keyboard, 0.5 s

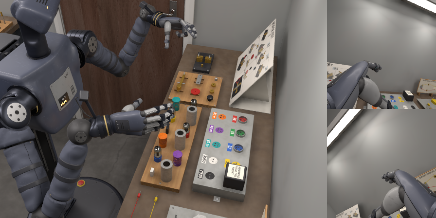R -29 687 781, 63 14 77, 77 -29 -57, 96, tips 15 -12 123, 21 106 124, 4 106 125, -13 107 122, -28 104 102. L 65 755 1250, 23 45 -86, -90 44 -1, 96, tips 15 12 123, 23 -106 124, 6 -106 125, -10 -40 66, -21 -39 60. Base. Camera 1072, 0 67 74, 100 0 0

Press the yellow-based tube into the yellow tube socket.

L> a3 r6 s110 i19 e17 l14
